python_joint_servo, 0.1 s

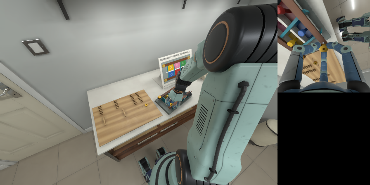R joints 35 12 126 10 35 -167, 291 -215 906, 0 0 -100, -56 83 0, 19, tips 0 -18 146, 14 9 146, -15 9 146. Torso joints 240. Base. Head -26 49. Camera 45 176 1485, 60 -29 -75, -43 -90 0
arm.servo_j([0.612, 0.213, 2.194, 0.169, 0.609, -2.913])
arm.gripper.move(0.019)
arm.move_thumb(0.000, -0.018, 0.146)
arm.move_index(0.014, 0.009, 0.146)
arm.move_middle(-0.015, 0.009, 0.146)
torso.move(0.240)
base.move(0.000, 0.000, 0.000)
head.move(-0.449, 0.849)

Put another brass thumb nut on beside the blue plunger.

arm.servo_j([0.609, 0.222, 2.196, 0.171, 0.598, -2.921])
arm.gripper.move(0.004)
arm.move_thumb(-0.001, -0.009, 0.141)
arm.move_index(0.001, 0.003, 0.139)
arm.move_middle(-0.001, 0.001, 0.138)
head.move(-0.451, 0.850)
